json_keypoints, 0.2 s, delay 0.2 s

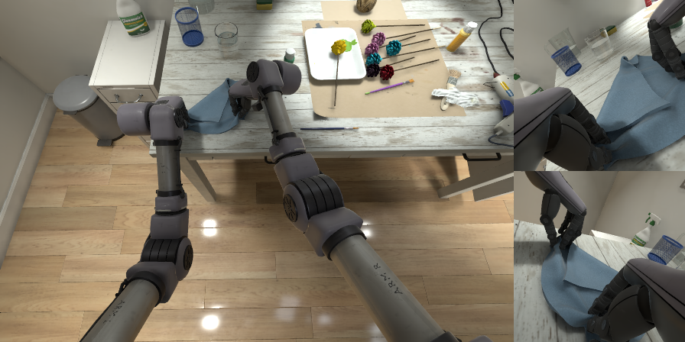R 667 42 784, -11 17 -98, 63 77 6, 0, tips 15 37 125, 21 52 126, 5 51 126, -11 47 122, -28 49 109. L 639 210 783, 6 -12 -99, -100 6 -6, 0, tips 14 -35 125, 21 -50 125, 5 -51 126, -11 -47 122, -28 -48 109. Base. Camera 215 -2 1419, 36 -1 -93, -4 -100 0
{"right": {"points": [680.3, 21.4, 901.6, 660.5, 34.5, 783.6, 673.1, 50.0, 784.9], "thumb": [14.9, 36.6, 124.8], "index": [20.8, 51.7, 126.0], "middle": [5.0, 50.9, 125.5], "ring": [-10.7, 47.1, 122.0], "little": [-28.4, 48.7, 109.4]}, "left": {"points": [632.2, 223.9, 902.0, 628.7, 210.4, 782.4, 649.1, 209.2, 783.7], "thumb": [14.3, -34.8, 124.6], "index": [20.6, -49.7, 125.4], "middle": [5.0, -51.0, 125.6], "ring": [-10.7, -46.6, 121.6], "little": [-28.4, -48.4, 109.5]}, "base": [0.0, 0.0, 0.000]}

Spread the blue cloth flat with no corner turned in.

{"right": {"points": [684.8, 12.2, 929.5, 661.6, 35.2, 813.6, 674.2, 50.6, 815.9], "thumb": [20.1, 74.5, 105.1], "index": [18.8, 28.6, 114.9], "middle": [5.0, 40.4, 120.2], "ring": [-11.2, 46.8, 121.9], "little": [-28.6, 49.2, 109.4]}, "left": {"points": [628.5, 233.0, 931.9, 630.7, 211.1, 813.5, 650.6, 210.0, 815.8], "thumb": [20.3, -72.8, 105.6], "index": [18.6, -28.5, 115.3], "middle": [5.0, -40.2, 120.1], "ring": [-11.1, -46.5, 121.6], "little": [-28.5, -49.0, 109.4]}}
